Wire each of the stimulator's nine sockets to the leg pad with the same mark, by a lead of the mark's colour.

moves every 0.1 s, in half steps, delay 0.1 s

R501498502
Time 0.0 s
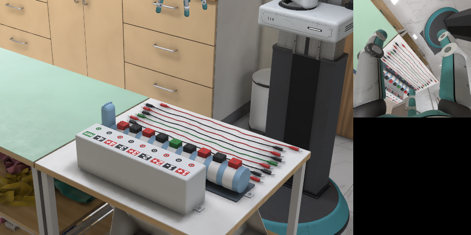C528 R504660766500600500578500437158t500410647i585472647m553573647r447573647l415472647e593556790

Ri502499499l498499499
Ri510497495l490497495
Ri519494489l481494489
Ri518494489l482494489
Ri516495489l484495489
Ri512496490l488496490
hold
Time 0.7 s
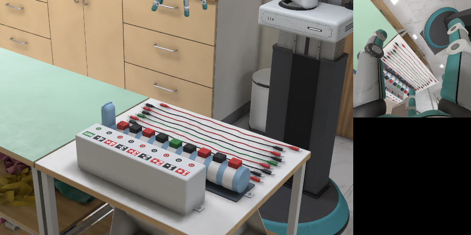C528 R504660766500600500578500437158t500410647i606465634m553573647r447573647l394465634e593556790

Ri505499496l495499496
Ri502499498l498499498
R501510497496500501500t500504500m498497500r502497500
R498526489490500499500t500507500m496494500r504494500
R493550478479500497500t500510500m494492500r506492500
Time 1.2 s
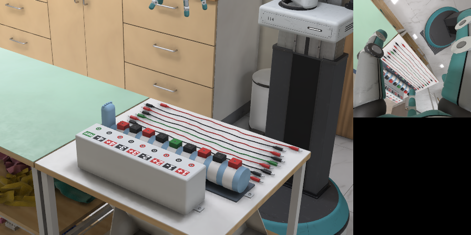C528 R504662765500600498578498437158t500412647i612463629m552571647r448571647l388463629e592556790

R490572468469500497500t500511500m494491500r506491500
R492572470470500498500t500509500m494491500r506491500
R492554477477500498500t500507500m494491500r506491500
R497530488486500500500t500505500m493491500r507491500
Rt500505500m493491500r507491500
